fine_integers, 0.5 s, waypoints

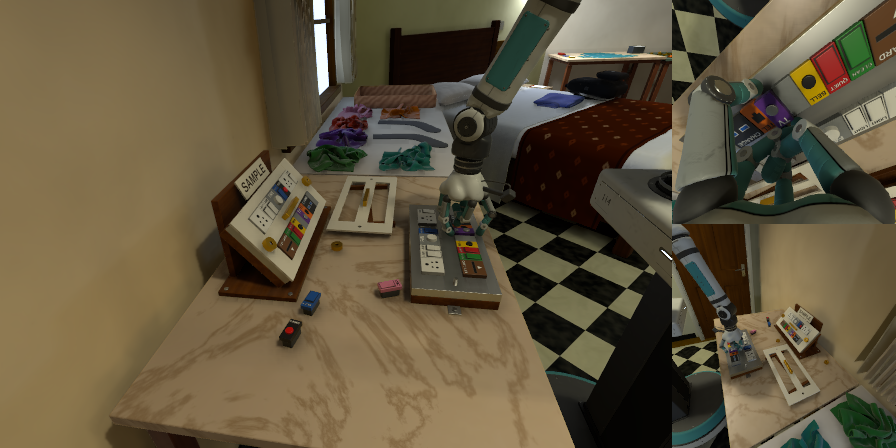R 392 -174 842, 2 3 -100, 100 -1 2, 42, tips 0 -52 148, -20 7 90, 10 14 148, -10 14 148, 14 4 117. Base. Camera 541 583 1294, 17 -84 -51, -99 -17 -5
39174,-17386,84216,-22274,-22066,-514,4178,0,-5165,14792,-2004,731,9049,1020,1419,14765,-1005,1438,14795,1399,416,11739,0,0,0

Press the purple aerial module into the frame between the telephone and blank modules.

37989,-17413,86355,-21573,-21315,1421,4765,0,-6048,14695,-1958,674,9285,1037,1417,14762,-1027,1426,14790,1699,516,11339,33,-23,-1
